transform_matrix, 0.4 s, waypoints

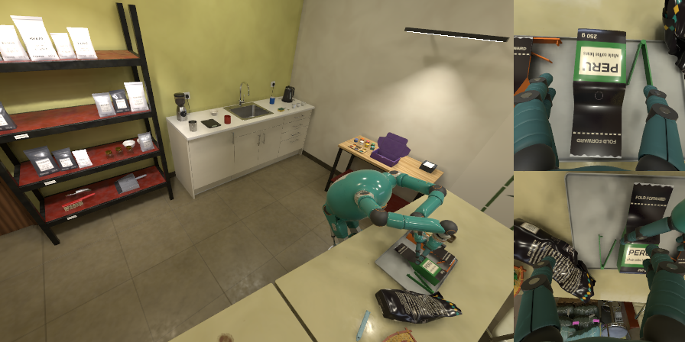R 501 -328 216, 0 0 -100, 0 100 0, 126, tips 0 -75 146, 12 74 147, -12 74 147. L 512 -193 114, 58 -7 -81, -10 -99 2, 126, tips 0 75 145, 12 -74 147, -12 -74 147. Base. Camera 403 -1550 1227, -59 55 -59, 63 77 8
right matrix: -1.000 0.000 0.002 0.501 0.000 1.000 0.000 -0.328 -0.002 0.000 -1.000 0.216; gripper: 0.126; thumb: 0.000 -0.075 0.146; index: 0.012 0.074 0.147; middle: -0.012 0.074 0.147
left matrix: 0.807 -0.101 0.582 0.512 -0.071 -0.995 -0.075 -0.193 0.586 0.019 -0.810 0.114; gripper: 0.126; thumb: 0.000 0.075 0.145; index: 0.012 -0.074 0.147; middle: -0.012 -0.074 0.147
base: 0.000 0.000 0.000

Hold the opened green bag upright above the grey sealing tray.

right matrix: -1.000 0.000 0.001 0.501 0.000 1.000 0.000 -0.328 -0.001 0.000 -1.000 0.216
left matrix: 0.811 -0.102 0.575 0.533 -0.071 -0.995 -0.076 -0.197 0.580 0.020 -0.814 0.086
